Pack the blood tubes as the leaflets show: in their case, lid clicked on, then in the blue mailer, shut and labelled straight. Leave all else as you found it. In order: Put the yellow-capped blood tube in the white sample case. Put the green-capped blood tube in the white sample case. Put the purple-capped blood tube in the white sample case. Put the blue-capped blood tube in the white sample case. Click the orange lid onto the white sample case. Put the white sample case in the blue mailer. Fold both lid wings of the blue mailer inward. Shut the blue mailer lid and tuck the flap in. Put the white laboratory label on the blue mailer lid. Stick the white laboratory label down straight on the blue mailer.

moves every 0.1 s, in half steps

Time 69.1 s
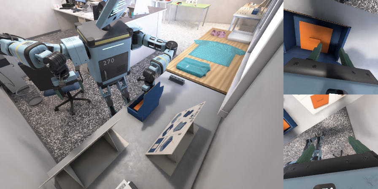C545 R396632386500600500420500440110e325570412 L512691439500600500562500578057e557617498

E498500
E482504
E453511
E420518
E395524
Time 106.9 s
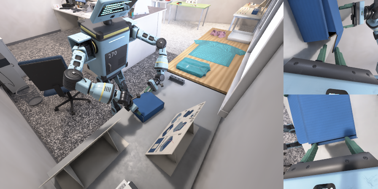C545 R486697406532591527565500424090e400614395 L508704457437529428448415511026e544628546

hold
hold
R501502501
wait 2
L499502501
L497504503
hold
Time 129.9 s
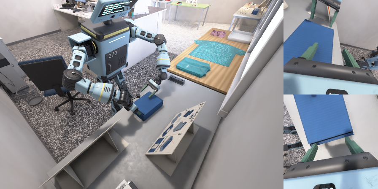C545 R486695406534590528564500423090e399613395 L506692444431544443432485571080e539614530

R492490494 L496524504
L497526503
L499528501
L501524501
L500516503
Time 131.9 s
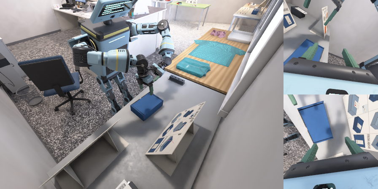C545 R505649408516599496566486426090e424581406 L512654448431527433428469562080e546590547

R566408516490502504500e567464553 L497396497501510483500
R564410517e561470553 L499400501502520469500
R557420516 L499412501503520468500
R548438511 L500434503504514475500
R528462507500500500500 L500458500501508486500
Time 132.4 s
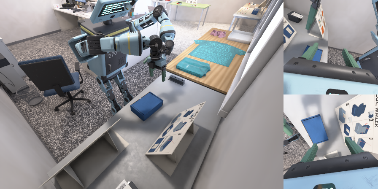C545 R524622412513599489565483426090e440574419 L511624448431542442431483570080e535565547

R508490503 L500488500
hold
hold
hold
hold
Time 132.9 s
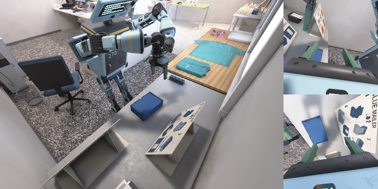C545 R525621412513599489565483426090e441574420 L511622448431544443432485571080e534564547

L500502503
R501502499
L501502501
hold
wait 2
B501499499
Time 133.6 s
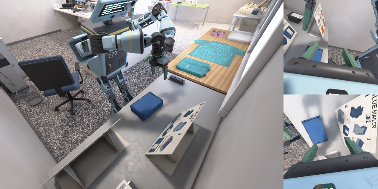C545 R525621412513599489565483426090e442574421 L511623448431544443432485571080e535564547

B504496495
B508492490
B512487486
B516482481
L499502496 B520478476
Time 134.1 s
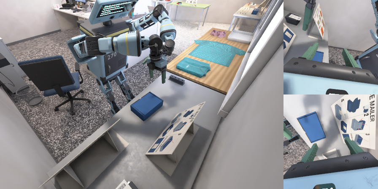C545 R520621401513598488562483424090e437574413 L508623438428543446435485574080e536564535

B523474472
B526471469
B528469466
B530466463
B532464461
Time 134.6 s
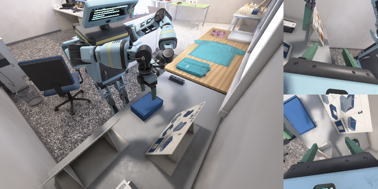C545 R504621368511599487552483416090e423574390 L496623406422543455445485582080e536564499

B533463460
B533462459
B533462458
B533462459
B533463460
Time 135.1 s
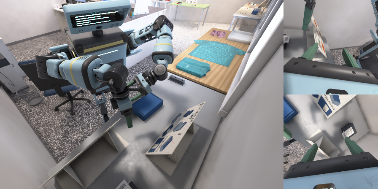C545 R477621330509599485538483409090e401574364 L476623368416544468458484590080e530564454

B531465462
B529467464
B527470467
B525473470
B522476473
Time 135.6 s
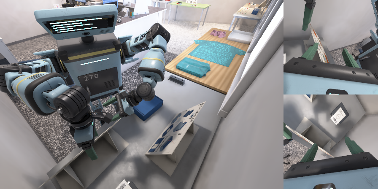C545 R452621303507599485527483405090e379574345 L456623341413544479470484594080e519564417

B518480478
B514484483
B511488487
B507493492
hold
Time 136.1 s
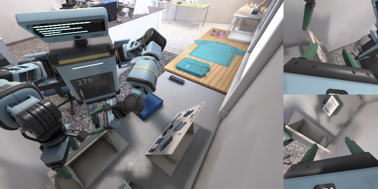C545 R436621288506599484520483403090e368574338 L442623327411544485476484596080e512564400

hold
hold
hold
hold
hold
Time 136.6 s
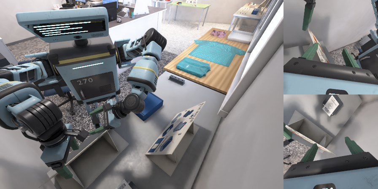C545 R436621289506599484520483403090e369574338 L443623327411544485476485596080e512564401

hold
hold
L526496492487494508500
L550492481475488519460
L567484473469478530460
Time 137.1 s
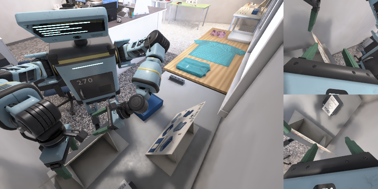C545 R436621289506599484520483403090e368574337 L446622326410538480474490596080e519568403

L569474468469468536460
L567474463482460543473
L562478457495456547500
L560490450510454554500
L558502443520456561500
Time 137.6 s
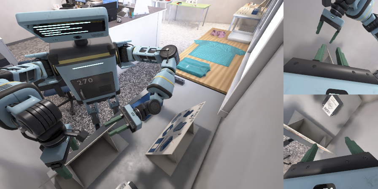C545 R436621289506599484520483403090e368574338 L464616315417499445445489583035e538591412

L553522439534460565500
L546540437546466565500
L532560439556470562500
L522576444562474556500
L514582456559478544500
